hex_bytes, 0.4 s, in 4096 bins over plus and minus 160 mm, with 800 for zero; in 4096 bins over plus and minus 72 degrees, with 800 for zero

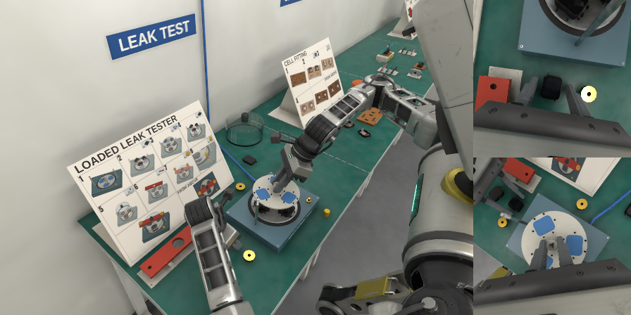R 126 593 592, -43 90 -4, -9 0 100, 20. L -10 689 476, 29 91 31, 72 0 -70, 56. Base. Camera 708, 1 64 77, 100 -1 0

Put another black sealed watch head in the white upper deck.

785801913800800800FFF7F78008037F97FD7FDFD1800800800
